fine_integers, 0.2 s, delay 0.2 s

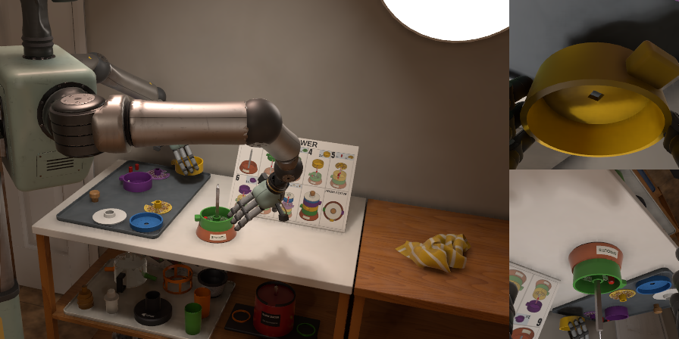R 605 -83 168, -4 54 -84, -100 -7 0, 126, tips 0 -75 145, 23 74 147, 0 74 147, -23 74 147. L 690 529 80, 40 -14 -91, 34 94 1, 104, tips 0 63 146, 23 -57 147, 0 -59 147, -23 -55 147. Base. Camera -217 -1292 937, 51 76 -39, 84 -53 6
60454,-8324,16785,-19685,18331,5786,12610,0,-7535,14507,2303,7370,14671,0,7369,14672,-2303,7368,14672,69045,52883,8043,4727,26680,-919,10436,0,6273,14553,2303,-5687,14695,0,-5933,14659,-2303,-5484,14706,0,0,0

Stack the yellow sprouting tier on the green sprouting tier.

60428,-8354,16799,-19680,18329,5780,12610,0,-7528,14510,2303,7360,14675,0,7360,14675,-2303,7360,14675,67549,47312,15765,775,27092,-67,8946,0,4524,14700,2303,-4630,14776,0,-4658,14765,-2303,-4843,14733,19,-9,2
